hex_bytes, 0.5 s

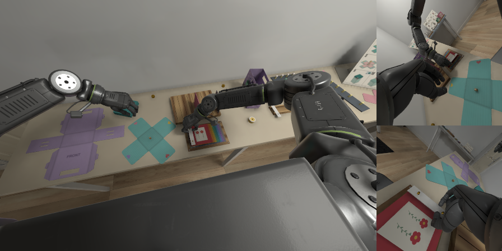R 10 587 301, 2 100 -7, -97 0 -25, 8, tips 14 24 91, 15 53 91, 5 37 53, -8 34 48, -18 35 43. L -232 417 295, 12 99 12, -99 12 -4, 12, tips 13 -27 105, 19 -52 106, 5 -52 105, -9 -34 56, -18 -33 50. Base. Head -12 60. Camera 1421, 0 87 50, 100 0 0

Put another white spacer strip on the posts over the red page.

7F88088308097DE800FFF7F67F18058008008008008008008018127F9800800800800800800800800800D9F800800800800800800800800800800800800800800800800800800800800
